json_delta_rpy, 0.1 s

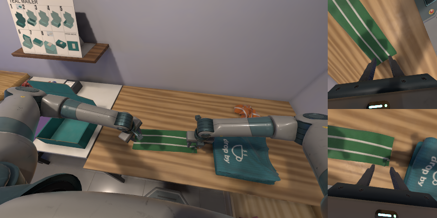R 453 -114 907, 9 1 -100, 11 -99 0, 57. L 449 237 917, 20 -1 -98, -90 38 -19, 46. Base. Head 10 52. Camera 130 14 1650, 60 11 -79, 17 -98 0

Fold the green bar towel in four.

{"right": {"position": {"x": -1.8, "y": 5.5, "z": 0.5}, "rotation": {"roll": 0.3, "pitch": -0.3, "yaw": 0.0}, "grip": 0.47}, "left": {"position": {"x": 7.2, "y": -5.0, "z": 0.4}, "rotation": {"roll": 0.4, "pitch": 1.7, "yaw": -3.1}}}
